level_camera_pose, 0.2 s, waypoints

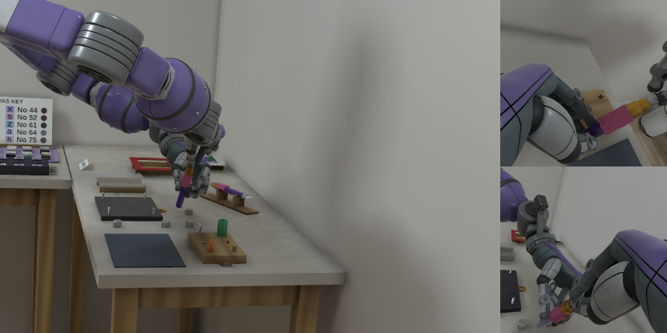R -92 337 1701, -19 84 51, 33 -44 84, 0, tips 15 41 123, 23 50 125, 6 54 125, -10 41 64. L -108 417 1759, -17 46 -87, -96 -28 4, 7, tips 15 -35 123, 25 -57 126, 7 -58 125, -10 -42 56. Base. Camera 528, 2 20 98, 100 -8 0
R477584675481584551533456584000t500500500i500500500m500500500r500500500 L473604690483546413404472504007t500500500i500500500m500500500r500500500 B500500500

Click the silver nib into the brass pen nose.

R477585676t500506498i499497499m500496498r500500497 L473604690483546413404472504000t508456472i493525487m497524485
